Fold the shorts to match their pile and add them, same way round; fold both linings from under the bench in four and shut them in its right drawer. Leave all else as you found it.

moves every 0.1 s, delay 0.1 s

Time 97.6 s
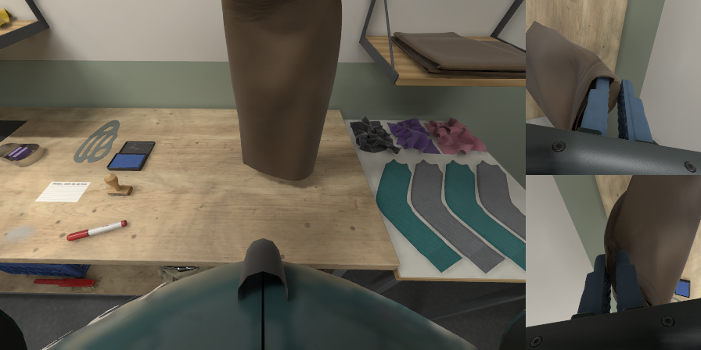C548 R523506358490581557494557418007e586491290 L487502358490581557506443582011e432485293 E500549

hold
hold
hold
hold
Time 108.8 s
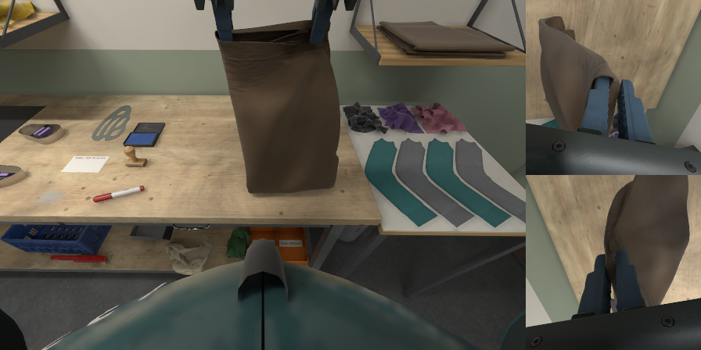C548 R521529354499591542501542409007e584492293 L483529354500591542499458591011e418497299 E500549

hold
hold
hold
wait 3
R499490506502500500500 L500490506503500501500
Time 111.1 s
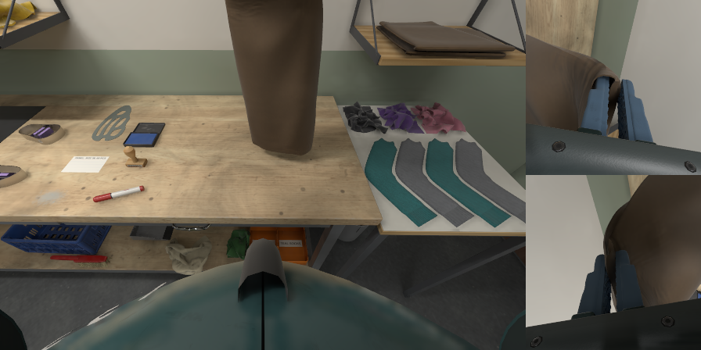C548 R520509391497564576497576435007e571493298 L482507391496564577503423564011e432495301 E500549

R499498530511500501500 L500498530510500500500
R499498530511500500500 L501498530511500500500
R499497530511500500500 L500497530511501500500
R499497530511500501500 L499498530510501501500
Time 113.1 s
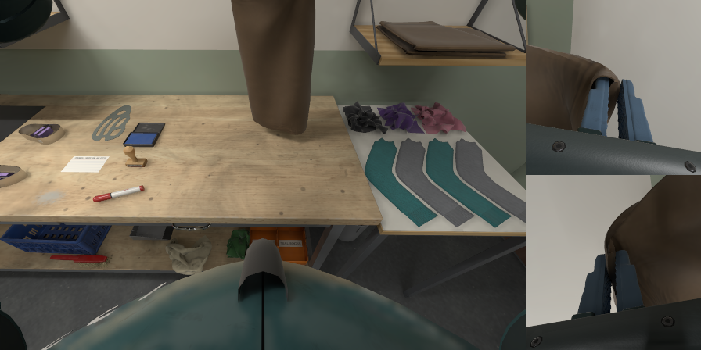C548 R519507414497543590496590457007e562501305 L481505414497542591504409542011e441503306 E500549

L500499500 B520500500
B536500500
B548500500
B554500500
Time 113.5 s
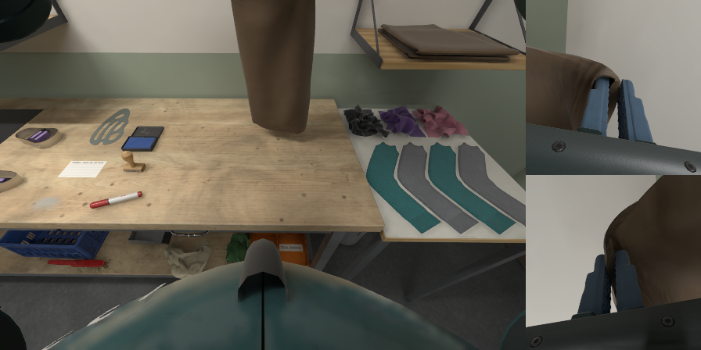C548 R519507414497542590496590457007e562501308 L481505414497542591504409542011e441503309 E500549

B553500500
R500498498 B546500500
B535500501
B519500501
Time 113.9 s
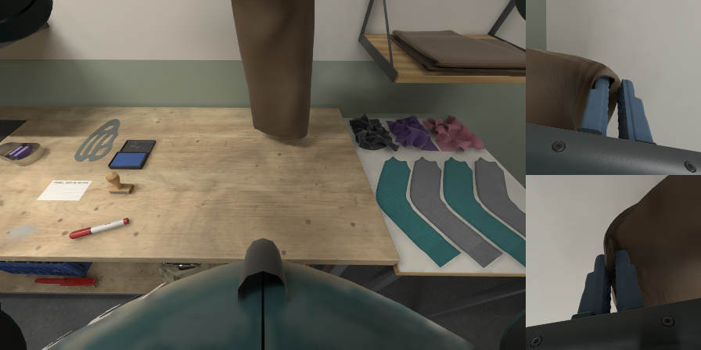C549 R519508414497543590496590457007e562501305 L481506414497542591504410543011e441503307 E500549

hold
hold
hold
hold
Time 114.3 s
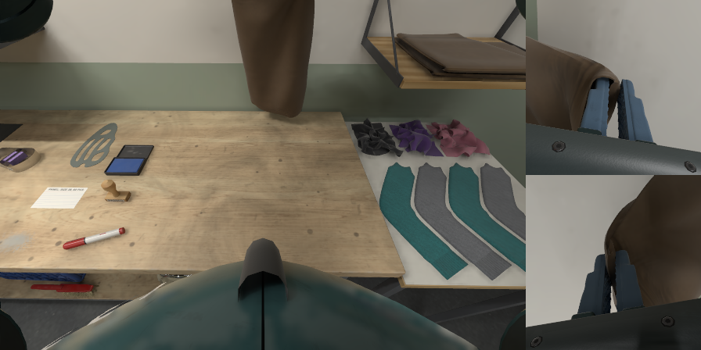C548 R519507414497543590496590457007e562501305 L482505414497542591504409542011e441503306 E500549

hold
hold
hold
hold
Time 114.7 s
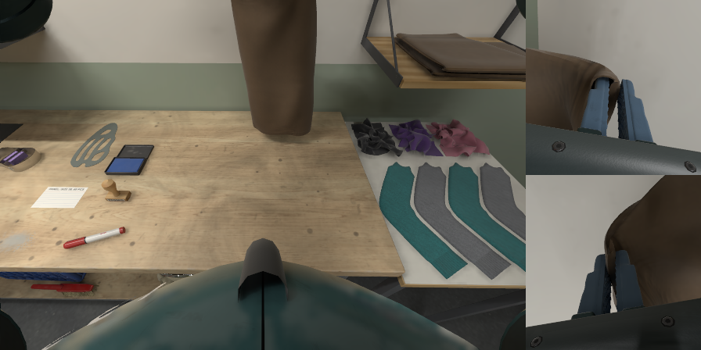C548 R519507414497543590496590457007e562501304 L481505414497542591504409542011e441503306 E500549

hold
hold
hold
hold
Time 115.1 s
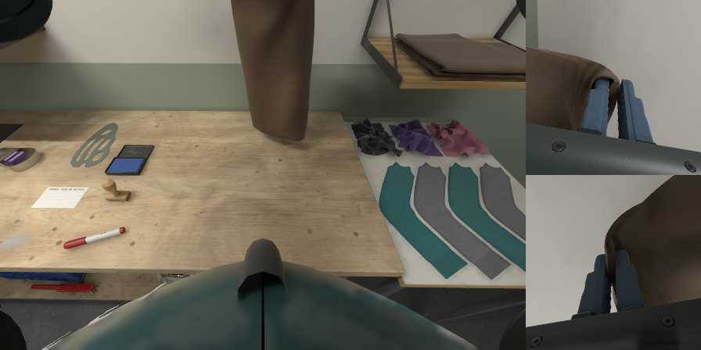C548 R519507414497543590496590457007e562501304 L481505414497542591504409542011e441503306 E500549

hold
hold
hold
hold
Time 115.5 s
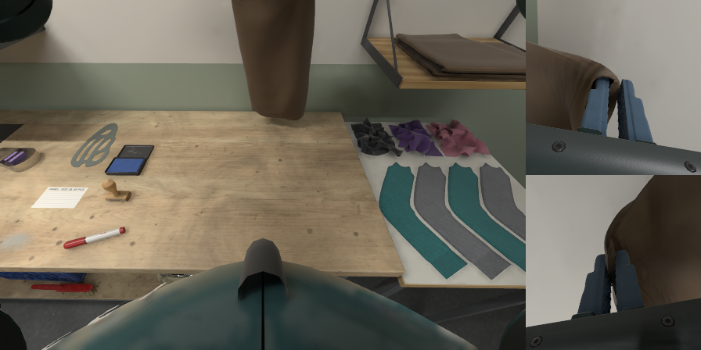C548 R519507414497543590496590457007e562501304 L481505414497542591504409542011e441503306 E500549

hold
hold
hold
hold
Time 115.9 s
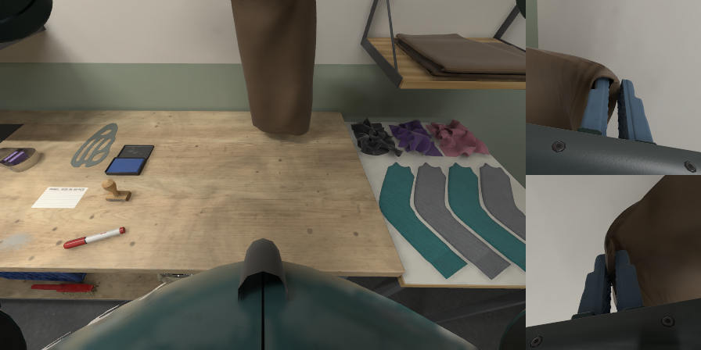C548 R519507414497543590496590457007e562501304 L481505414497542591504409542011e441503306 E500549

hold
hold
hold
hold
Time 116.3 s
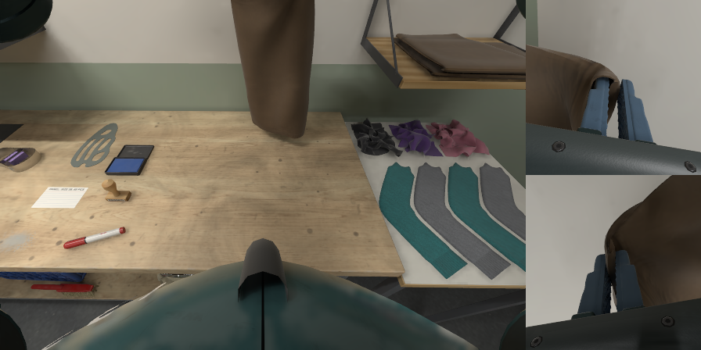C548 R519507414497543590496590457007e562501304 L481505414497542591504409542011e441503306 E500549

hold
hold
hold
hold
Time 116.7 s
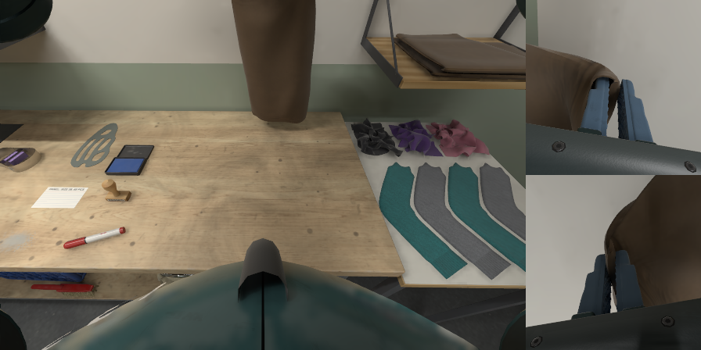C548 R519507414497543590496590457007e562501304 L481505414497542591504409542011e441503306 E500549

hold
R500501497500500500500 L500501497
R500506484498500500500 L500507484498500499500
R501512470496500499500 L500514470495500499500
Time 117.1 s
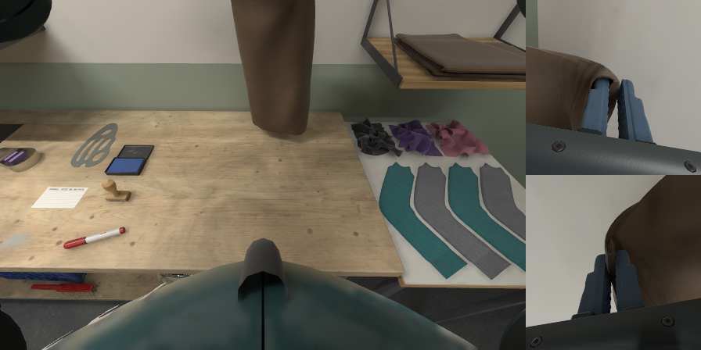C548 R519508413497543590496590456007e565500303 L482506413497542590504410543011e438502305 E500549

R502514463495500499500 L499517462494500499500
R501514464495500499500 L499516463494499499500
R501509478 L499510478
L500505493498500500500
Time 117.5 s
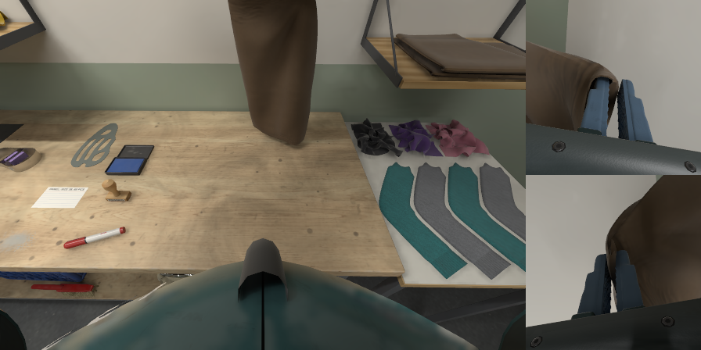C548 R519514399497549587498587451007e575497300 L482512398497549587503413549011e427500303 E500549

hold
hold
hold
L500499499
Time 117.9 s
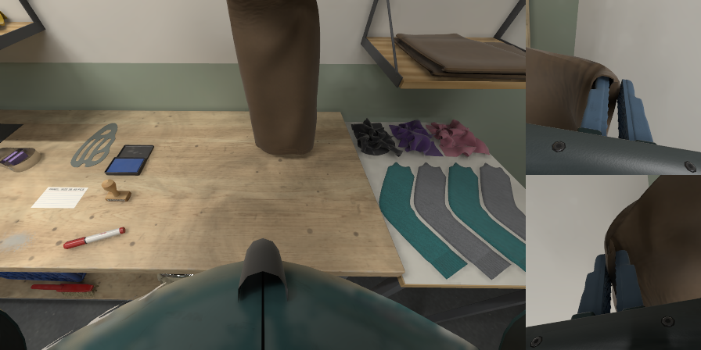C548 R520515398497550587498587450007e575497299 L481513397497550587503414550011e427500303 E500549

R500499499
R499498499
R500498499500500500500 L500499499
L500499499
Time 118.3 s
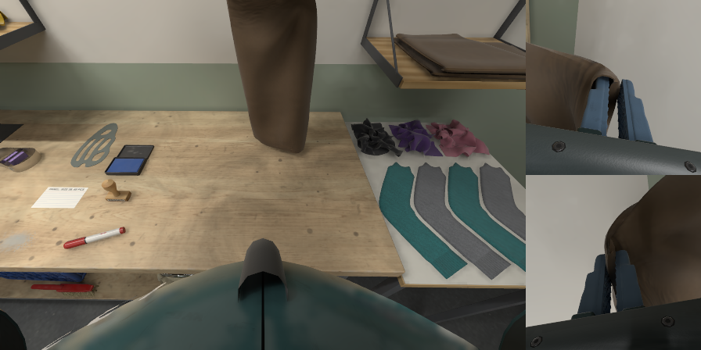C548 R520514398497550587498587450007e574496299 L482513397497550587503413550011e427500303 E500549

hold
hold
hold
B493500500
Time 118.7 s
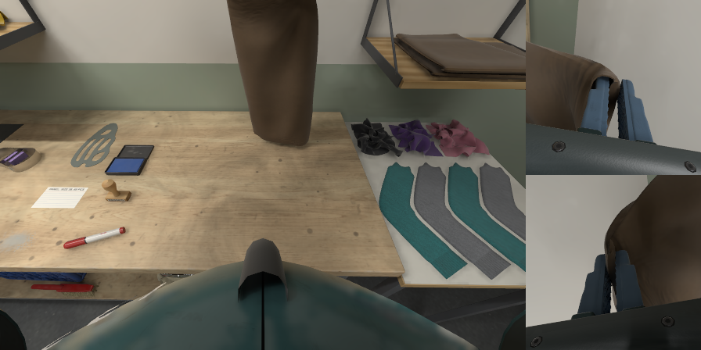C548 R520514398497550586498586450007e574496299 L482513397497550587503413550011e427500303 E500549

B481501501
B466502501
B453502502
B445502502
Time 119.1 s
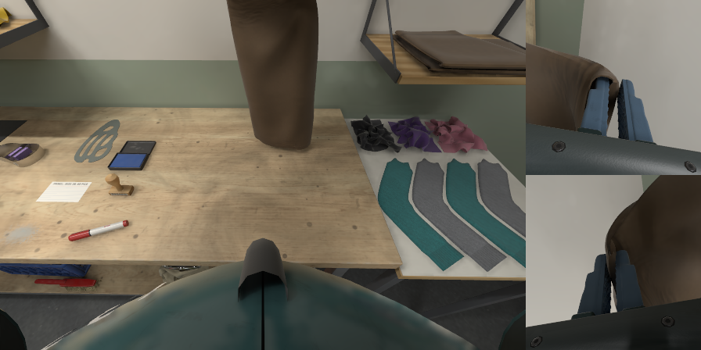C549 R520515398497550586498586449007e574496296 L482513397497550586503414550011e427500299 E500549

B444502502
B448502502
B456502502
B468502501
